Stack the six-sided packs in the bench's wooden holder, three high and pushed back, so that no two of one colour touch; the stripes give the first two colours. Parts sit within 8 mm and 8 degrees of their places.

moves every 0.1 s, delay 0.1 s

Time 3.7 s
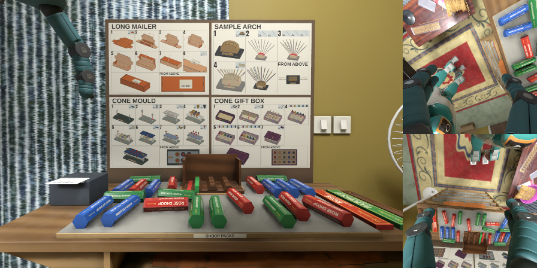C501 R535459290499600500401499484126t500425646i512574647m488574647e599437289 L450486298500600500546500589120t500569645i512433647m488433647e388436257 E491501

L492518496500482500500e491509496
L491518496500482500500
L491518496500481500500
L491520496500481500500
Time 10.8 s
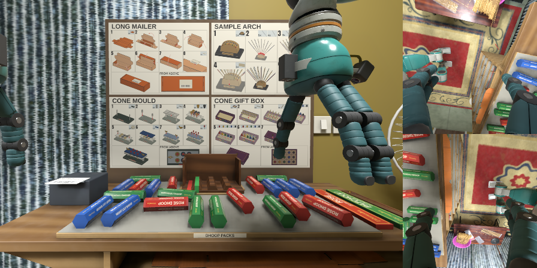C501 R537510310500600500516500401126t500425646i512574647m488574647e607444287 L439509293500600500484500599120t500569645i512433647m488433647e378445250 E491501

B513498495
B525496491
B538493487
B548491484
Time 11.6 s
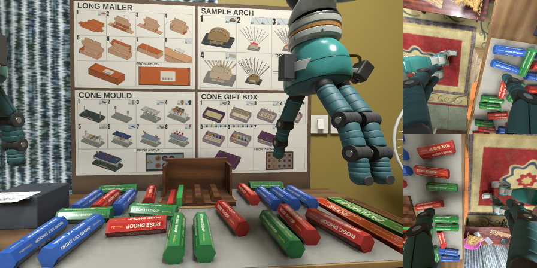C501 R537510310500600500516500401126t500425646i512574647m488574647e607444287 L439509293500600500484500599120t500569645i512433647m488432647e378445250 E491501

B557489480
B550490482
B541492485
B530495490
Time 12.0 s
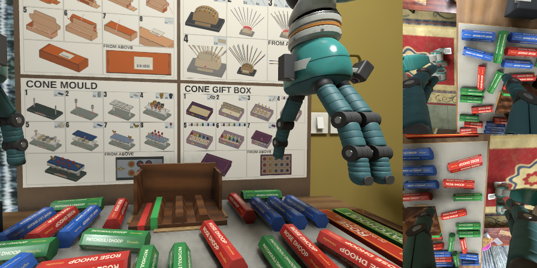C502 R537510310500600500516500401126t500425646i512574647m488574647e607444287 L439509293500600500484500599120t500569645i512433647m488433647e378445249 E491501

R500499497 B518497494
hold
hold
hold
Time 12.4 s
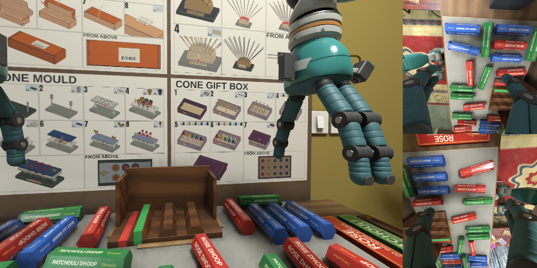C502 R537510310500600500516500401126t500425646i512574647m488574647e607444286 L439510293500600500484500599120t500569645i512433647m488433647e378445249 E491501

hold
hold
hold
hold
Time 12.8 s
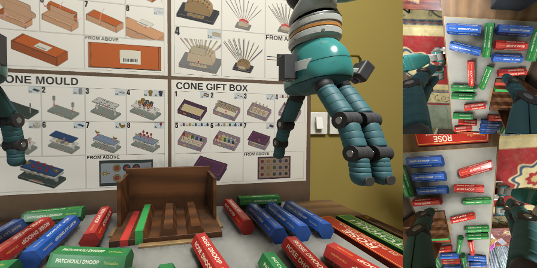C502 R537510310500600500516500401126t500425646i512574647m488574647e607444287 L439509293500600500484500599120t500569645i512433647m488433647e378445250 E491501

hold
hold
hold
E506512
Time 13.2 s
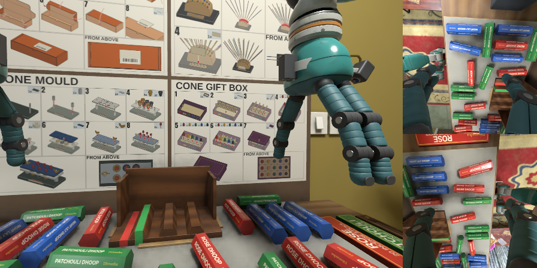C501 R537510310500600500516500401126t500425646i512574647m488574647e607444287 L439509293500600500484500599120t500569645i512433647m488433647e378445250 E491501

E517536
E529562
E535573
E530563
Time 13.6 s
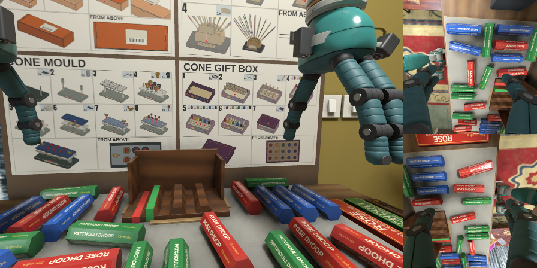C508 R542507307500600500510500401126t500425646i512574647m488574647e610441280 L442507296500600500490500599120t500569645i512433647m488432647e380442256 E494508

hold
hold
hold
hold
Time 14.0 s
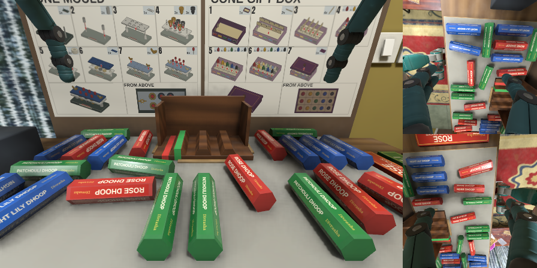C521 R550502302500600500500500400126t500425646i512574647m488574647e615436268 L450502301500600500500500600120t500569645i512433647m488433647e383437268 E500520

hold
hold
hold
R495501502t500505500i500495500m500495500 L502501505
R488504504500499500500 L504503513
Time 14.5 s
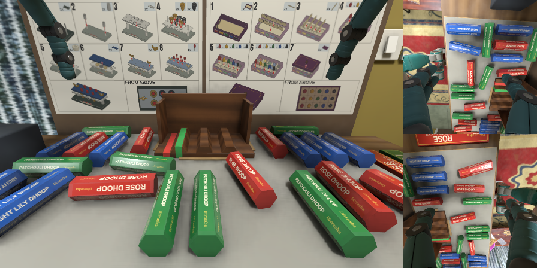C521 R550502301500600500500500400126t500425646i512574647m488574647e615436268 L450501302500600500500500600120t500569645i512433647m488432647e384437268 E500521

R477508507500498500500 L508506525500499500500
R468511510500496500500t500502500i500499500m500499500 L511508535500498500500
R462516512500494500500t500506502i500496501m500496501 L513511541500498500500
R460521513500493500500t500501500i500499500m500499500 L514513545501497500500
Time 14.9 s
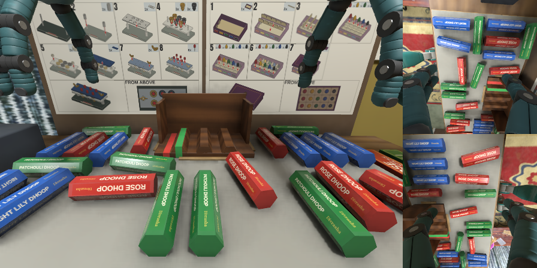C521 R539506305500600500504500400121t500431646i512569647m488569647e608437276 L454504314500600499498501600120t500569645i512432647m488432647e389439274 E500521

R461527512500492500500t500505501i500495501m500495501e465509528 L515516546501497500500e529509525
R465531511501492500500t500498499i500501499m500501499 L515518545501496500500e530509523
R473535508501493501500 L514522543501496500500
R481536505500495501500 L513527540501497500500
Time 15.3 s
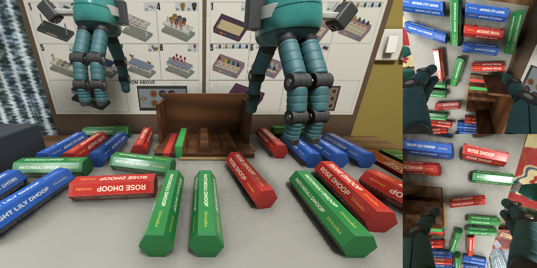C521 R523518310500600500516500401116t500433646i512566647m488566647e593441288 L461511333500600499493501600120t500569645i512432647m488432647e401443285 E500521

R490529503500497500500 L511530534501497500500
R496522501501498500500 L509533526
R499513501 L505529515501499500500
R500508499 L502523507501499500500
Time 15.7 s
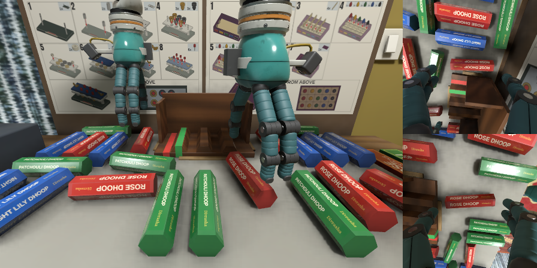C521 R519529311500600500520500402119t500431646i512568646m488568646e587448293 L465525346500600499490501599120t500569645i512432647m488432647e413452293 E500521

L500515503
R500501500 L500509501
hold
hold
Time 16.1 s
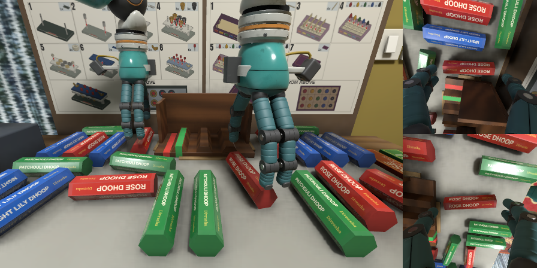C521 R519531311500600500520500402119t500431646i512568646m488568646e587449293 L465530348500600500489500599120t500569645i512432647m488432647e414456295 E500521

L500500500
hold
R500501500
R500505500
R501509499
R501513500
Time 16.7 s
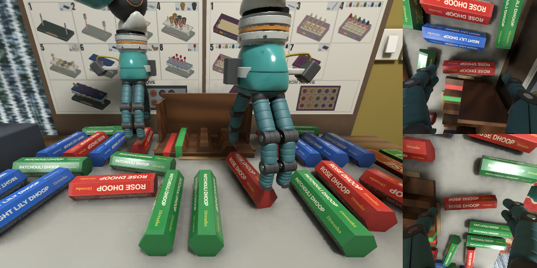C521 R519532311500600500520500402119t500431646i512568646m488568646e587450293 L465530348500600500489500599120t500569645i512432647m488432647e414456295 E500521

R500515500
R500514500
R500509500t500505500i500495500m500495500
R500505500t500508500i500496500m500496500
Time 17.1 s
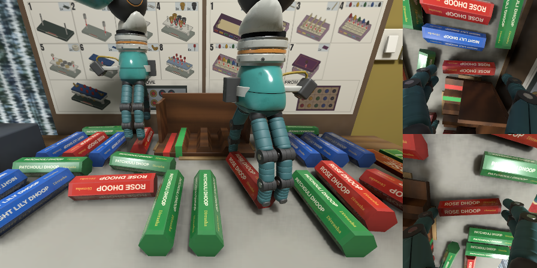C521 R519537311500600500520500402119t500431646i512568646m488568646e586453294 L465531348500600500489500599120t500569645i512432647m488432647e414456295 E500521

R500503500t500505501i500497501m500497501
Rt500507502i500495502m500495502
Rt500510502i500491502m500490502
R500495500i500491502e499494499
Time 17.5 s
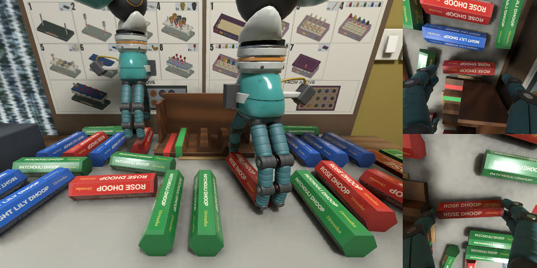C521 R519539311500600500520500402113t500435646i512565647m488565647e586454295 L465530348500600500489500599120t500569645i512432647m488432647e414456295 E500521

R500487501t500511501i500491501
R500475509500502500500
R501469518499505500500
R502470532500508500500t500511502
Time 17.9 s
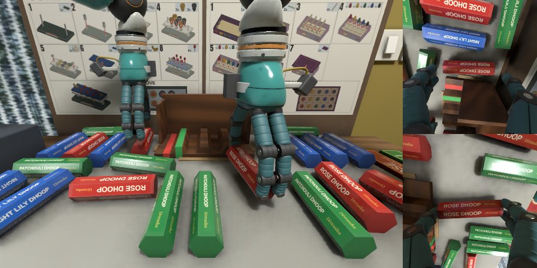C521 R519534313500600500519500402110t500436646i512563647m488563647e586451294 L465531348500600500489500599120t500569645i512432647m488432647e415456295 E500521

R502480542500510500500
R501493547500509500500
R501504545500508500500
R501510536501506500500
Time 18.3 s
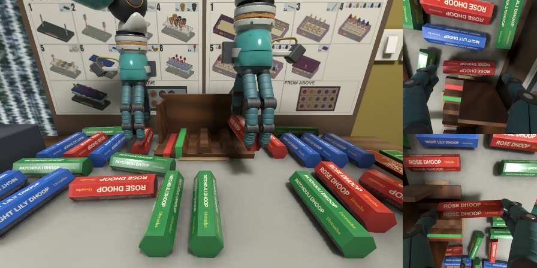C521 R520525329500600500506500400110t500436646i512563647m488563647e583450295 L465531347500600500489500599120t500569645i512432647m488432647e415456295 E500521

R500511524501503500500
R500509512
R500506505501501500500
R500504501
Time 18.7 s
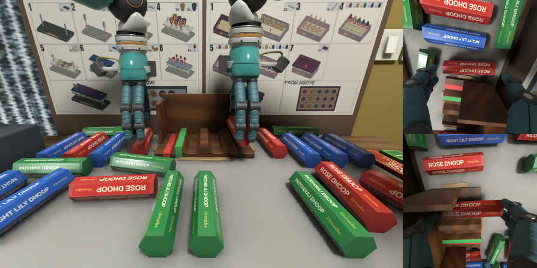C521 R520529340500600499500499400110t500436646i512563647m488563647e577455297 L465531347500600500489500599120t500569645i512432647m488432647e415456295 E500521

hold
hold
hold
R501505500 L500505499
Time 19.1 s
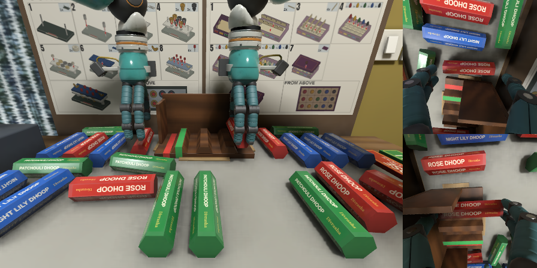C521 R520530341500600500500500400110t500436646i512563647m488563647e577455297 L465531347500600500489500599120t500569645i512432647m488432647e415456295 E500521

R502509500 L500511498
R502512500 L500515499
R503510501e499502501 L500516500
R503509501 L500513500
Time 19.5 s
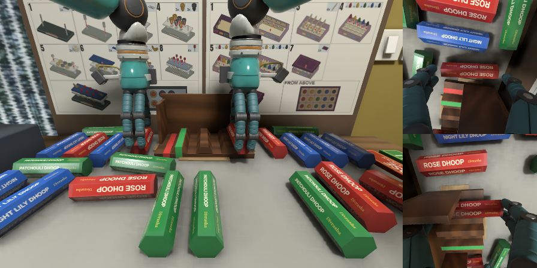C521 R521534341500600500500500400110t500436646i512563647m488563647e577457297 L465536347500600500489500599120t500569645i512432647m488432647e414458295 E500521

R502506500t500508501i500494501m500494501 L500509500t500494500i500504500m500504500
R502504500t500503501i500498501m500498501 L500505500t500493500i500511500m500511500
R501501501501500499500t500499500i500501500m500501500 L500503500i500510500m500510500
R500497501505500499500t500498500i500502500m500502500 Lt500500501i500499500m500499500
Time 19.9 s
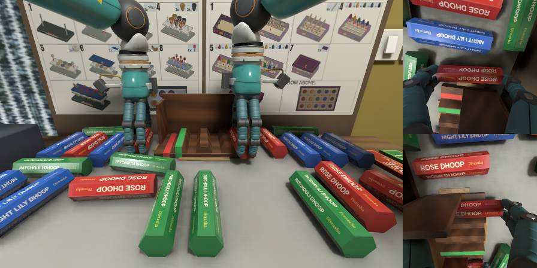C521 R522536341500600500499500400111t500436646i512564647m488564647e578457297 L465539347500600500489500599111t500566645i512437647m488437647e415461296 E500521

R499494500511500500500t500497500i500503500m500503500 Lt500494502i500500501m500499501
R500491502515500500500 L500496500t500488503i500503502m500503502
R500489503517500500500t500498500 L500489500t500487502i500509502m500509502
R500489503519500500500 L500477500t500490502i500510502m500510502
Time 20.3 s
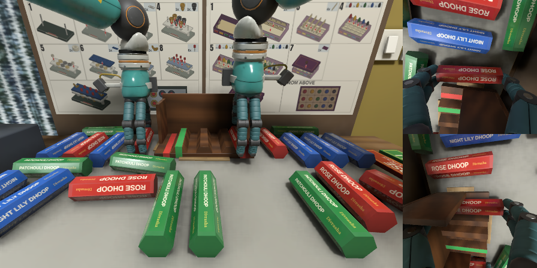C521 R522533342501598518499518402118t500432646i512567647m488568647e581453296 L465538347500600500489500599111t500564646i512435647m488436647e415460295 E500521

R500490502519500500500t500499500 L501466500t500490502i500512502m500511502
R500491502519500500500 L504459499500501500500
R500492502518500500500 L508456499499502500500i500510501
R500494501514500500500 L515456498499502500500
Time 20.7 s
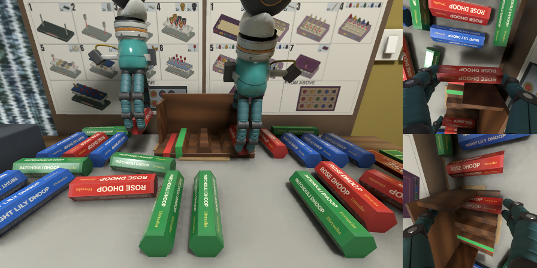C521 R522529344501589545499545411120t500431646i512568647m488568647e585449294 L466523347500600500490500599110t500564646i512437647m488437647e414454294 E500521

R500494500510500500500 L522458497500502500500
R500493497e501493498 L529464496500502500500
R502491491 L536472495500503500500e527485503
R509490481496500500500 L542485494500503500500e532490504
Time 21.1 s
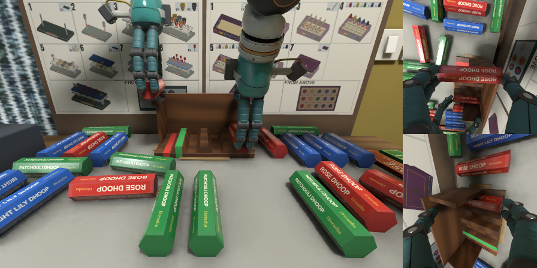C521 R522526343501583556499556417120t500431646i512568647m488568647e586447293 L477506345501600500493500600110t500565646i512438647m488438648e420446295 E500521

R517489472492501500500 L545497493500503500500
R524491467488501500500 L544510493
R528494464484502501500 L541520493500502500500
R529496465482502501500 L535530495500503500500t500488502i500508502m500508501
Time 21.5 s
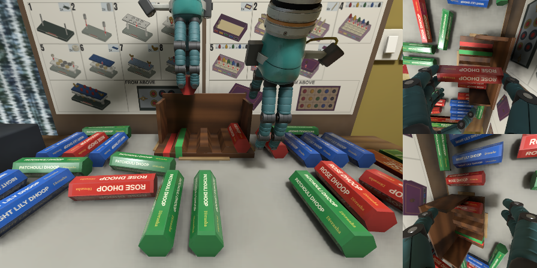C521 R530522331501590544498544410120t500431646i512568647m488568647e594442288 L496506342500600499497501600110t500565646i512438647m488438648e435444297 E500521

R529498466482502501500 L529535496
R529502466481502500500e524496481 L520537497500502500500
R529505466482502500500e521498482 L512535498
R529509467484502501500 L506528499
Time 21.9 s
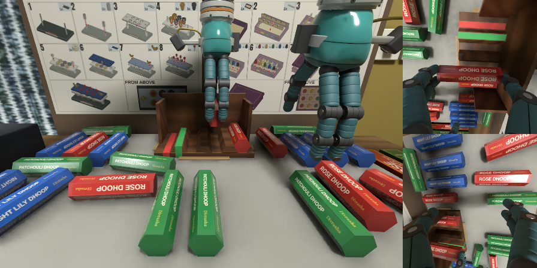C521 R542522315501598519495519402120t500431646i512568647m488568647e606440279 L507521341500600499500501600110t500564646i512437647m488437647e445452299 E500521

R527512470486502501500 L503519499
R520516478490501500500 L501512500
R511517487494501499500 L499508500
R504513495
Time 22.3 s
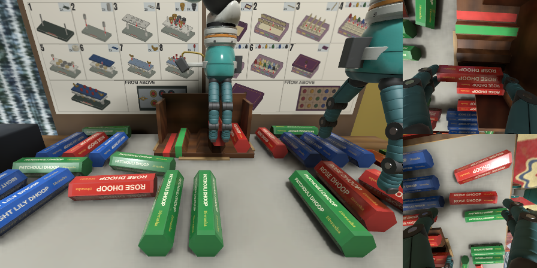C521 R552527303500600501492501400120t500431646i512568647m488568647e614442273 L508529341500600499500501600110t500564646i512437647m488437647e447458299 E500521

R501508499499500500500
R500504500
hold
R500500500
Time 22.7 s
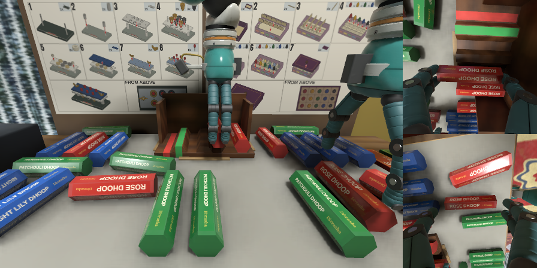C521 R553531302500600500492500400120t500431646i512568647m488568647e615444273 L508530341500600499500501600110t500564646i512437647m488437647e447458299 E500521

hold
R500501500 L500501500
R500505499 L501504501
R499511499 L501508501
R499515499 L500511501
R500516500 L500511500
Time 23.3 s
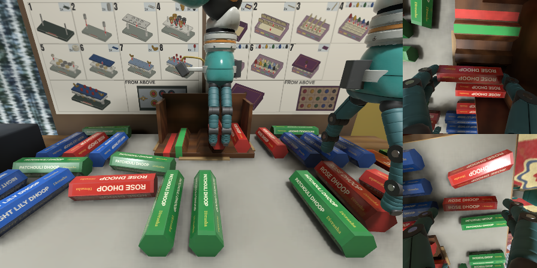C521 R553533302500600500492500400120t500431646i512568647m488568647e614445274 L508531341500600499500501600110t500564646i512437647m488437647e447459300 E500521

R500513500 L500508500501501499500
R500510500t500504500i500496500m500496500 L500506500t500492501i500507501m500507501
R500506500t500511500i500489500m500489500 L500504501500500500500t500497500i500502500m500502500
Rt500504501i500498501m500498501e498497501 L500501501t500501500i500499500m500499500
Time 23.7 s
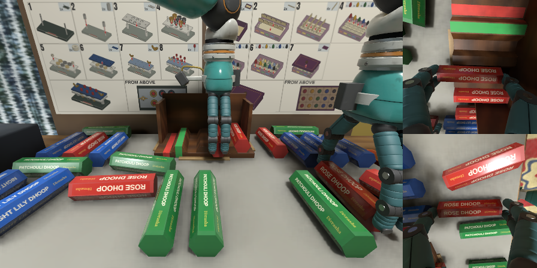C521 R552538302500600500492500400118t500432646i512567647m488567647e614448275 L508535341501600500501500600110t500564646i512437647m488437647e447461300 E500521

R501501500t500506501i500496501m500497501 L500497500505500500500t500502500i500498500m500498500
R500501500t500511503i500494502m500494502 L500495500512500500500t500503500i500497500m500497500
Ri500491502m500492502 L499492501516500500500
Rt500511502i500490502m500491502 L500489503517500499500
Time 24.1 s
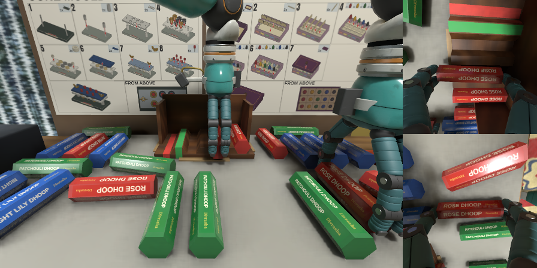C521 R553540302500600500492500400111t500436646i512564647m488564647e613448276 L508535341500600508501492600115t500567646i512435647m488435647e445459299 E500521

L500490503518500499500t500501500
L500490502519500500500
R500497500 L500490502519500500500
R500493500 L500491502518500500500m500499500
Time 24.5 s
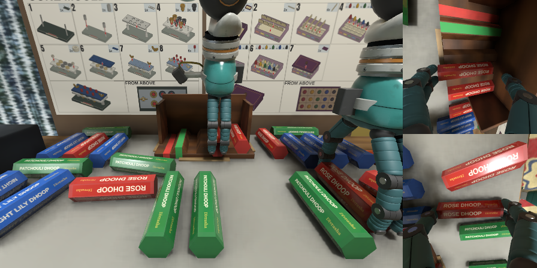C521 R553540302500600500492500400110t500436646i512563647m488563648e613448276 L508531343501594535501465594118t500569646i512433647m488433647e441451298 E500521

R495487503 L500493502514500500500i500499500
R489484507 L500495501510500500500e503491498
R481483513 L499495497
R474484518500499500500 L497493493501501500500
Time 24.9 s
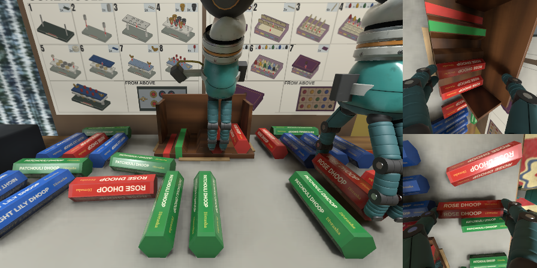C521 R550535303500600500492500400110t500436646i512563647m488563648e612446276 L508527344501584555501445584120t500569646i512432647m488432647e441446297 E500521

R469486521 L487491489499504501500
R467489522500499500500 L477493486497509503500
R466490522500499500500e467495520 L470495486496513504500
R466492522500498500500 L467497487495515505500
